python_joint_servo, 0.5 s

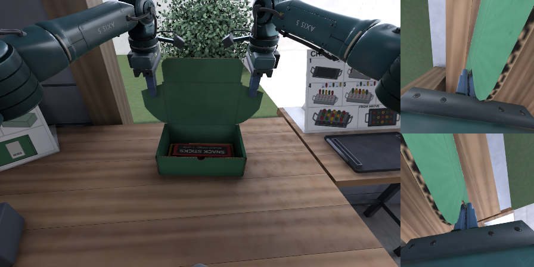R joints 104 15 -94 45 -83 94 -57, 631 -152 203, 10 0 -99, 99 -4 10, 2. L joints 103 11 -92 40 -85 95 -62, 638 136 200, 10 0 -99, -99 3 -10, 2. Torso joints 369. Base. Camera 116 0 449, 79 0 -61, 0 -100 0
right.servo_j([1.817, 0.255, -1.634, 0.789, -1.450, 1.648, -0.997])
right.gripper.move(0.002)
left.servo_j([1.794, 0.184, -1.597, 0.696, -1.491, 1.656, -1.084])
left.gripper.move(0.002)
torso.move(0.369)
base.move(0.000, 0.000, 0.000)

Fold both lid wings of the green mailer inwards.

right.servo_j([1.826, 0.310, -1.642, 0.938, -1.442, 1.632, -0.348])
right.gripper.move(0.000)
left.servo_j([1.801, 0.249, -1.597, 0.857, -1.480, 1.650, -0.427])
left.gripper.move(0.000)
